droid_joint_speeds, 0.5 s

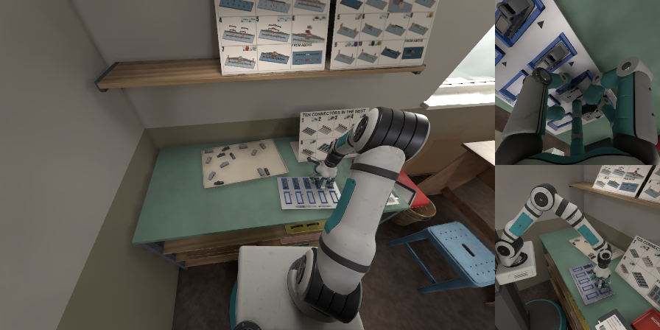R joints 24 39 102 1 41 64, 545 -208 30, -3 3 -100, 3 -100 -3, 41, tips 0 -30 147, 25 -8 108, 17 23 147, -17 21 148, -25 -9 108. Torso joints 652. Base. Camera 20 186 794, 64 1 -77, 1 -100 0

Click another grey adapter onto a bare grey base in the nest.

[0.00, -0.06, 0.01, 0.00, 0.05, 0.00, 0.76, 0.000, 0.000, 0.000, 0.000, 0.000, 0.000, 0.000, 0.000, 0.000, 0.000, 0.000, 0.000, 0.000, 0.000, 0.000, 0.000, 0.000, 0.000, 0.000]
